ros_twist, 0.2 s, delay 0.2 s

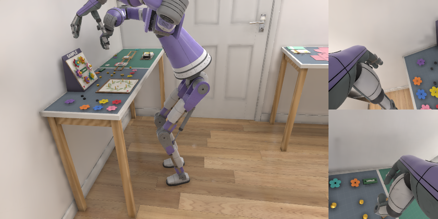R 422 -249 974, 3 4 -100, 47 -88 -2, 13, tips 18 27 106, 17 67 108, 6 44 74, -10 40 66. L 398 324 1180, 0 0 -100, -100 0 0, 96, tips 15 12 123, 21 -106 124, 4 -106 125, -13 -107 122. Base. Camera 214 1372 1346, -9 -87 -48, -99 13 -5

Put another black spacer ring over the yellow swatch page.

right_twist: {linear: {x: 0.083, y: 0.213, z: 0.000}, angular: {x: -0.05, y: -0.03, z: 0.62}}
right_gripper: {position: 0.013}
right_thumb: {thumb_x: 0.000, thumb_y: 0.000, thumb_z: 0.000}
right_index: {index_x: 0.000, index_y: 0.000, index_z: 0.000}
right_middle: {middle_x: 0.000, middle_y: 0.000, middle_z: 0.000}
right_ring: {ring_x: 0.000, ring_y: 0.000, ring_z: 0.000}
left_twist: {linear: {x: 0.000, y: 0.000, z: 0.000}, angular: {x: 0.00, y: 0.00, z: 0.00}}
left_gripper: {position: 0.096}
left_thumb: {thumb_x: 0.000, thumb_y: 0.000, thumb_z: 0.000}
left_index: {index_x: 0.000, index_y: 0.000, index_z: 0.000}
left_middle: {middle_x: 0.000, middle_y: 0.000, middle_z: 0.000}
left_ring: {ring_x: 0.000, ring_y: 0.000, ring_z: 0.000}
cmd_vel: {linear: {x: 0.000, y: 0.000}, angular: {z: 0.00}}
